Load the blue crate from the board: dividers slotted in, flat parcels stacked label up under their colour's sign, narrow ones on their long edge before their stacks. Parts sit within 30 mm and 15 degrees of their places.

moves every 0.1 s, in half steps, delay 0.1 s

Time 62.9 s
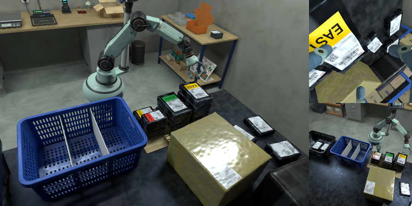C540 R599699571549579463563439453104t500440647i552530647m448530647e486615588

R556516384
R554516386498502498500
R556516386
R558516386498502500500
R552524392
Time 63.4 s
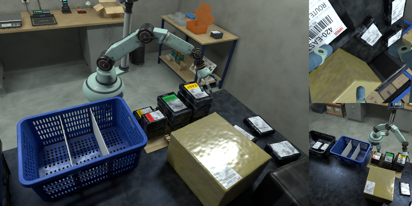C540 R615704540549579463563439452104t500440647i552530647m448530647e499629576

R544538408
R530548438
R514554472
R498542506
R486518532500500498500
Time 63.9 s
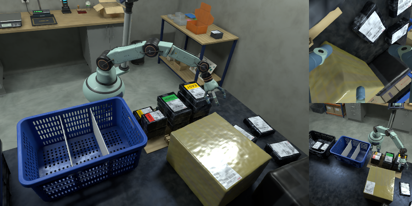C540 R623716523548579462562439452104t500440647i552530647m448530647e509648567

R478502546
R476500550
R478502550
R478502550t500499499
R482484538
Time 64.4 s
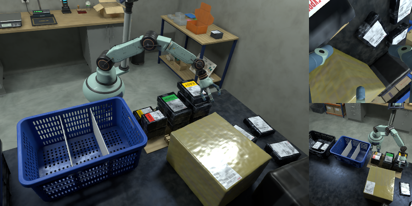C540 R617717536549579462562438452102t500442647i552530647m448530647e505637573

R492452518t500498499
R488440520500504500500t500499500
R472454548500512500500
R458476576498518498500
R452492590498520498500
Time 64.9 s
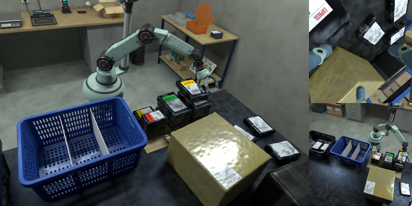C540 R611706545547578459559438448104t500440646i552530647m448530647e500630577

R448502596498522498500
R446506598498522498500
R446506598498522498500
R446506598498522500500
R446508596498522500500
